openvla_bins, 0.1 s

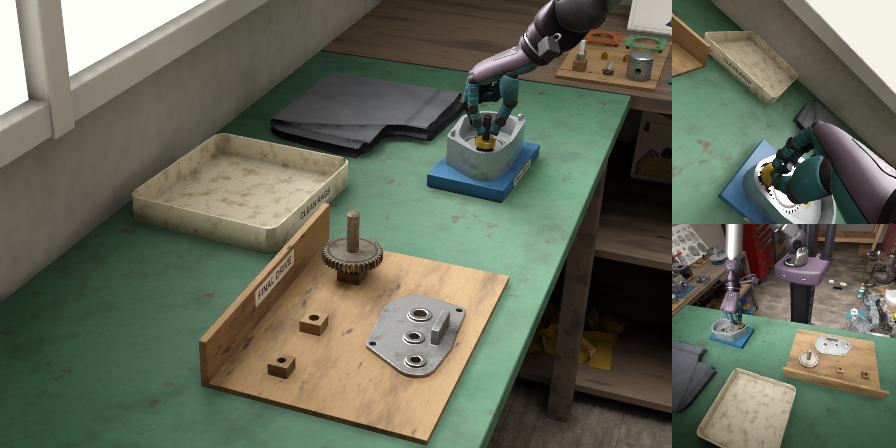R 239 -155 1688, -5 88 48, -95 -19 25, 4, tips 15 35 124, 24 54 126, 6 55 126, -10 42 60, -21 40 54. Camera 770, 1 -88 -47

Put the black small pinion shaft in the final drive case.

128 131 129 128 128 128 1 128 128 128 128 128 128 128 128 128 128 128 128 128 128 128
